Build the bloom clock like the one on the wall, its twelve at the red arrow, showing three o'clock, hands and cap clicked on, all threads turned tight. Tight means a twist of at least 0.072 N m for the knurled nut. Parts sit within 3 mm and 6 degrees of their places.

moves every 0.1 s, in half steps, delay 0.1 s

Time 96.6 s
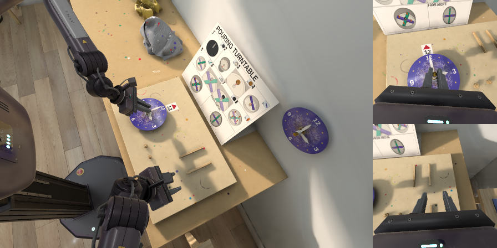C564 R501664275555579527544500410039e470585181 L472673349565576508512500401011e396583408

L497504499
hold
hold
hold
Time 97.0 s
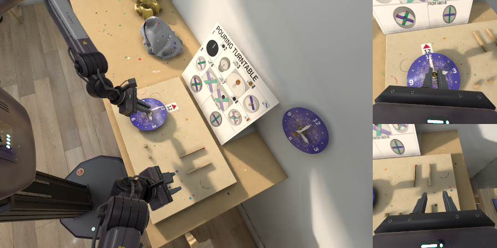C564 R501664275555579527544500410039e470585181 L472674349565576508512500401011e396583408

L498498501500500500512
hold
hold
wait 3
L497492499
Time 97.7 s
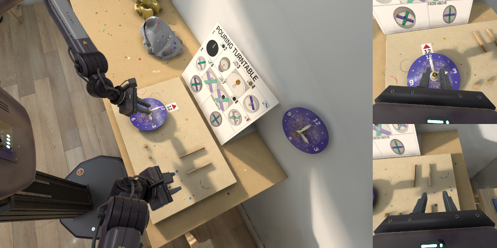C564 R501664275555579527544500410039e470585181 L472674349565576508512500401023e396583408

L497478499499500503500
L496478498498502516500e520478494
L496490498496502534500e555462481
L498500501494500547500e568464473
